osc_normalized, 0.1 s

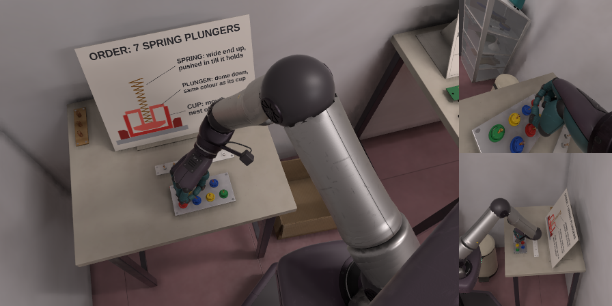R 333 352 30, -18 12 -98, -63 75 21, 0, tips 18 38 106, 20 52 108, 6 43 70, -10 41 62, -21 40 56. Base. Camera -7 271 898, 47 -3 -88, -10 -100 -2

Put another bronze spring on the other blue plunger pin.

[-0.001, -0.001, -0.003, 0.034, -0.002, 0.000, 1.00, 0.000, 0.000, 0.000, 0.000, 0.000, 0.000, 0.000, 0.000, 0.000, 0.000, 0.000, 0.000, 0.000, 0.000, 0.000, 0.000, 0.000, 0.000]
